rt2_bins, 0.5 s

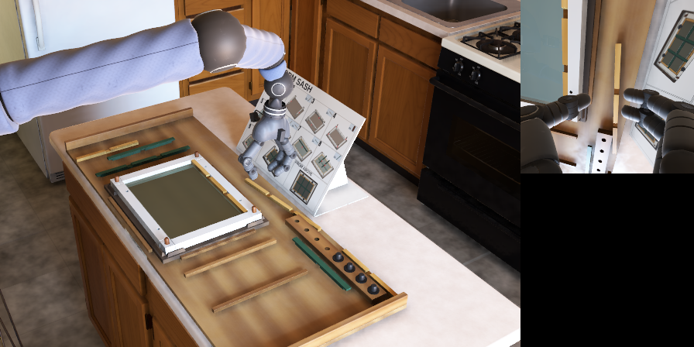R 882 -187 91, -15 1 -99, 99 4 -15, 50, tips 0 -38 164, 15 34 162, -15 34 162. Base. Camera -60 -1521 1150, 48 69 -54, 82 -57 1

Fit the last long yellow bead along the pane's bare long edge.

0 141 86 96 127 101 140 212 128 134 127 128 118 128 128 118 128 128 128 128
